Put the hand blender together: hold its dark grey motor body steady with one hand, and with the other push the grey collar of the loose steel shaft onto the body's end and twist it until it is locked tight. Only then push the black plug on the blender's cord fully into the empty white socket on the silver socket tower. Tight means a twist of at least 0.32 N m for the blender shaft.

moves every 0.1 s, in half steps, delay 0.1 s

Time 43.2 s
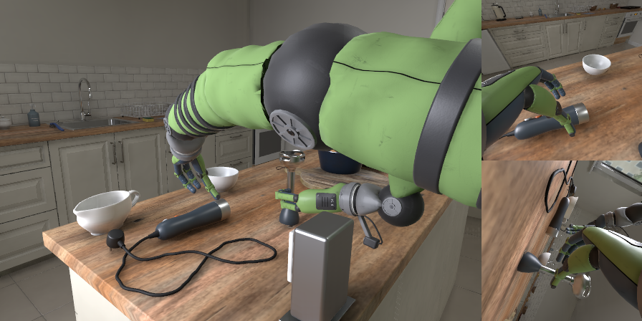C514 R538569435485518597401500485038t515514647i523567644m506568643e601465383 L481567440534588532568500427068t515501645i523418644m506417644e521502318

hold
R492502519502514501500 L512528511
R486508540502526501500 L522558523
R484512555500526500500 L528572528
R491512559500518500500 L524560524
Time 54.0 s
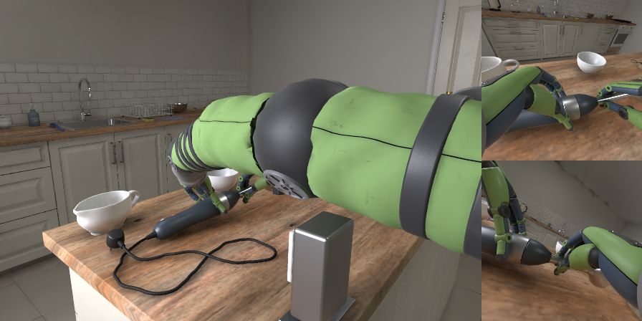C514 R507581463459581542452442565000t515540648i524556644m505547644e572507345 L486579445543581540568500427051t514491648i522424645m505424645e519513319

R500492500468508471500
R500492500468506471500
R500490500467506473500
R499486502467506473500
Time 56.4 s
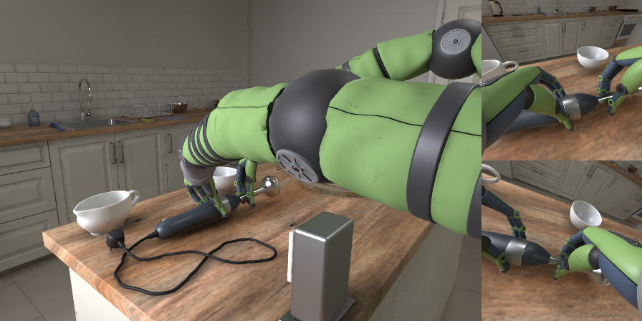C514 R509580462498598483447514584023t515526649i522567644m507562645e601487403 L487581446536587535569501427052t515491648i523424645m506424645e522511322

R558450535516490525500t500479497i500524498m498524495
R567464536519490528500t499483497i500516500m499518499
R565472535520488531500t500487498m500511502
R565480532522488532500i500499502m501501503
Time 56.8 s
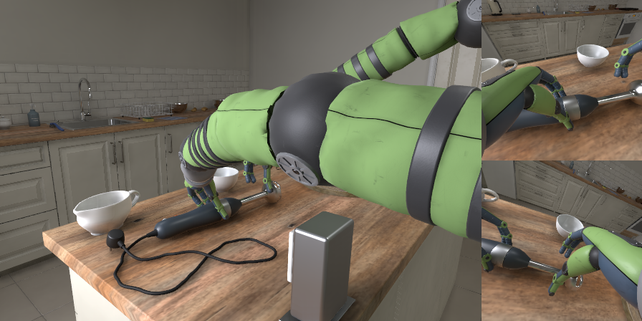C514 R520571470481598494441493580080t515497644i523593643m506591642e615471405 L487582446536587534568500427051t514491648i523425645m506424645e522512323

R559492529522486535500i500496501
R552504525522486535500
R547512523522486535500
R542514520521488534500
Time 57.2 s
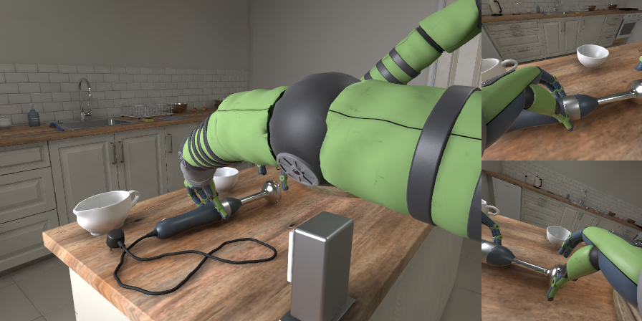C514 R528571477460592506438469572080t515493644i523589644m506589644e622467408 L487582446536587534568500427051t514491648i523425645m506424645e522512323

R528508511515492524500 Lt504462499i497530490m499517494
R514502503
hold
hold
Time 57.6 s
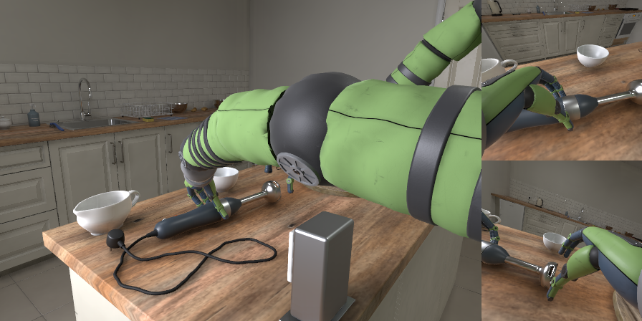C514 R532572479451587510440458568080t515493644i523589644m506589644e624468410 L487582446536587534568500427052t514491647i522424645m505424645e522512323

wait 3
R500498496
hold
hold
R499498497
hold
hold
R490520497
R480540499499502502500
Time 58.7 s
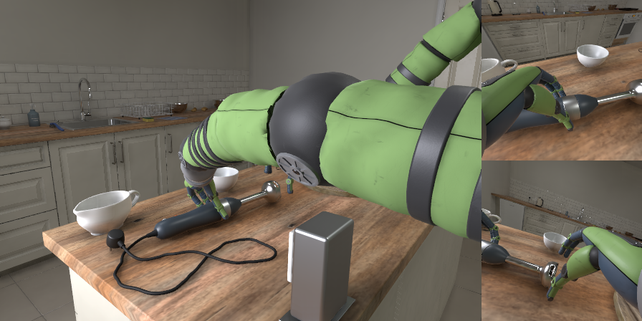C514 R531572478451587510440458568080t515493644i523589644m506589644e623469410 L487582446536587534568500427052t514491647i522424645m505424645e522512323

R474552498
R478544499
R488526498501502503500
hold
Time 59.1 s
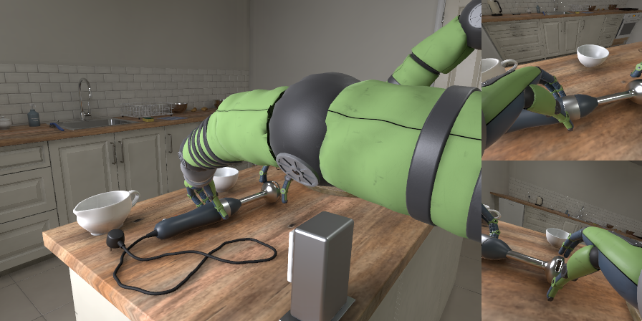C514 R527581479451586510440458569080t515493644i523589644m506589644e618476412 L487582446536587534568500427052t514491647i522424645m505424645e522512323

hold
hold
hold
Rt500502500i500495500m500495500
hold
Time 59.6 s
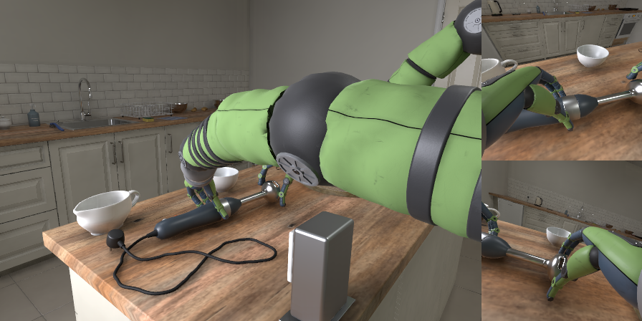C514 R527582479450586510441458569080t515493644i523589644m506589644e618476412 L487582446536587534568500427052t514491647i522424645m505424645e522512323

Rt500503500i500495500m500495500
Rt499500500i500495500m500495500
Rt500507502m500497500
Rt500524504i499485497m500492498
Rt501543504i498475494m500487496
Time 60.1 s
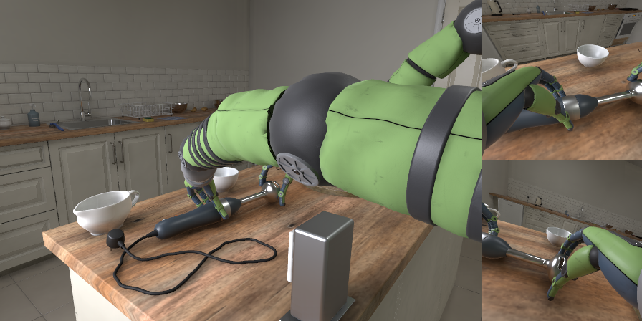C514 R527582479450586510441457569074t515494644i523583644m506583644e618476412 L487582446536587534568500427052t514491647i522424645m505424645e522512323

Rt501547503i498471493m500484496
Rt502546501i498468492m499480495
Ri497467491
Ri497466491m500478494
hold
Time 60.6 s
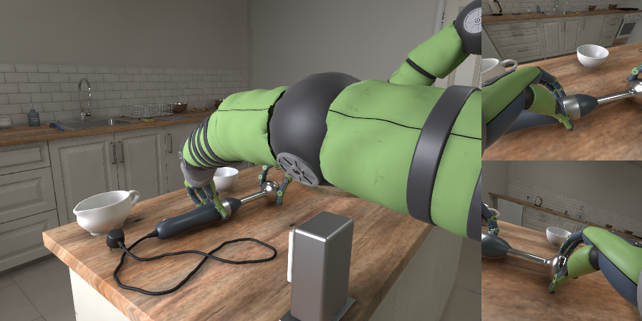C514 R526582479450586510442457569064t514504647i524583644m506584644e618476411 L487582446536587534568500427052t514491647i522424645m505424645e523512323

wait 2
R498496499491500491500
R496494500482500483500
R495494502474500477500t503541500m500479495
R497496501472500476500
R496496503474500477500
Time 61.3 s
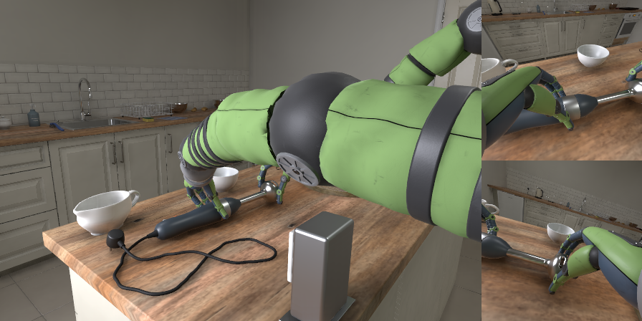C514 R526582478459591500438472573064t514504647i524583644m506584644e623477416 L487582446536587534568500427051t515491647i522424645m505424645e523512323

R498492504475500478500
R497490505475500480500
R498492504475500480500
R500494500481500485500t505540500i496467491
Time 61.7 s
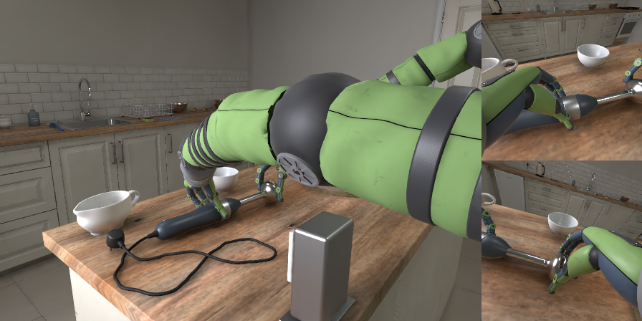C514 R526581479471595486436492577064t514505647i524583644m506584644e633487426 L487582446536587534568500427051t516491647i522425645m505424645e523512323

Re509536518
hold
L500496496
R500498496 L500496496504500505500
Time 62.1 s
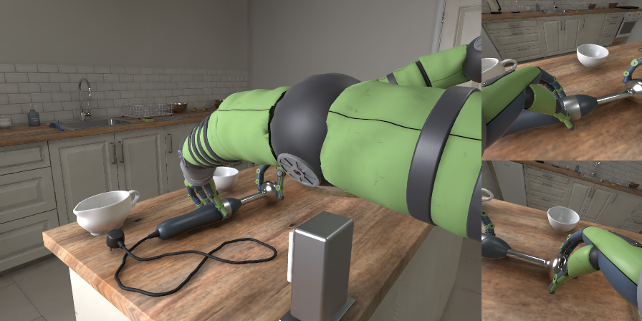C514 R526581479475595481436498577064t515505647i523583644m506584644e634490428 L487582446537587533568499427051t516491647i522425645m505424645e523512323

Lt500463499i498529491m501516495
hold
hold
hold
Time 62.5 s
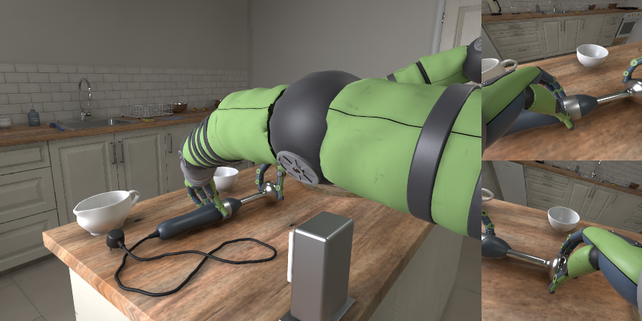C514 R526581479475595481436498577064t515505647i523583644m506584644e635490428 L487582446536587534568500427051t516491647i522425645m505424646e522511323

hold
L499496497505500503500
R501496494 Lt499463499
Rt506539500
hold
Lt498463500
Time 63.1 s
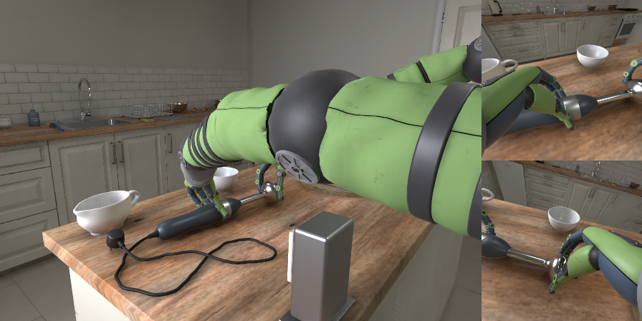C514 R526581479475595481436498577064t515505647i523583644m506584644e635490428 L487582446536587534568500427051t516491646i522425645m505424646e522511322

hold
hold
R501496498491500491500 L501496498
R498496499483502484500
R497496501476502481500
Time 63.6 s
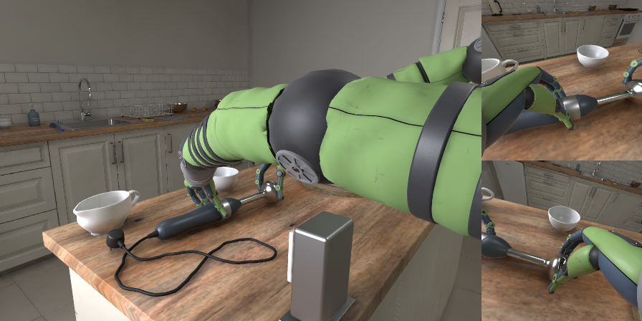C514 R526581479478595478436503577064t516505647i523583644m506584644e634492429 L487582446536587534568500427051t515490647i522424645m505424646e522511322

R497498501476502481500
R498496499484500487500
Rt503538500i497467492m499480496
R502496496496500495500
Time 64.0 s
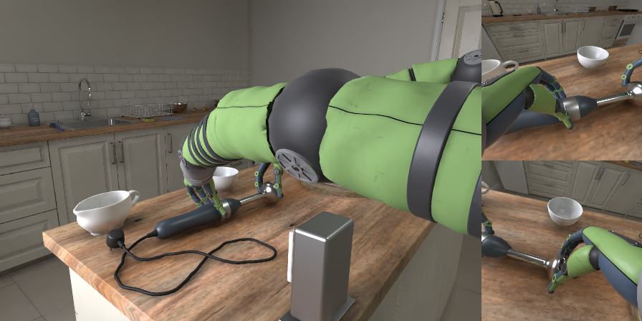C514 R526581479485594469437515576064t517505647i523583644m506584644e630498429 L487581446536587535568501427049t515489647i522425645m505424646e522511322

hold
hold
Rt502528501i498475495m500485497 L502504496500500500500t498473500i499521494m500513495
Rt501509501i499491499m500495499 Lt499491501i500507499m500505499
